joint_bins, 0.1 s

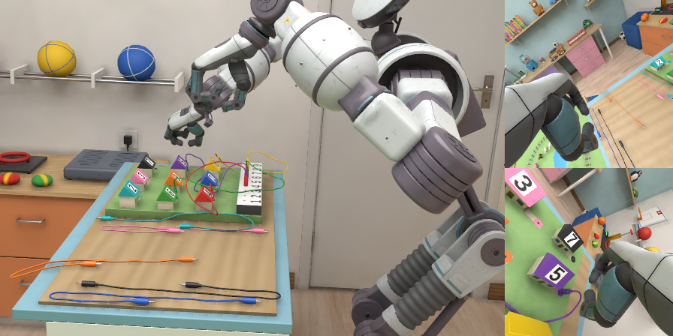R joints 133 51 -119 115 44 -84 68, 731 -318 126, -5 -52 -86, 100 -9 0, 5, tips 25 40 132, 26 77 134, 9 54 91. L joints 28 82 38 129 84 -92 34, 519 449 406, 0 0 -100, -100 1 0, 8, tips 24 -39 133, 26 -79 135, 9 -54 93. Torso joints 406. Base. Camera 319 1790 688, 9 -96 -28, -99 -10 5

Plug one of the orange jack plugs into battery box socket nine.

133 126 129 133 131 133 127 11 128 127 128 128 128 128 128 128 128 129 129 129 127 129 128 128 16 128 128 128 128 128 128 128 128 128 125 128 128 128
